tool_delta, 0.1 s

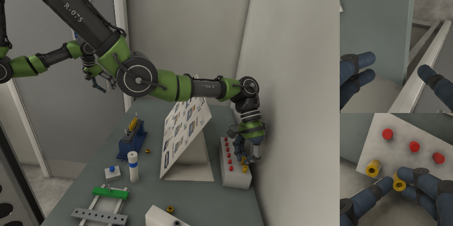R 266 446 506, 1 100 -2, -36 2 93, 5, tips 0 -11 145, 12 9 146, -12 12 146. L -316 367 947, 51 85 15, -85 48 20, 50, tips 0 34 146, 12 -33 147, -12 -33 147. Base. Camera 533, 1 47 88, 100 -2 0

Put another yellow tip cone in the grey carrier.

R501500449500500500495t500504498i500497499m500497499 L500500500500500500501t500500500i500500500m500500500 B500500500
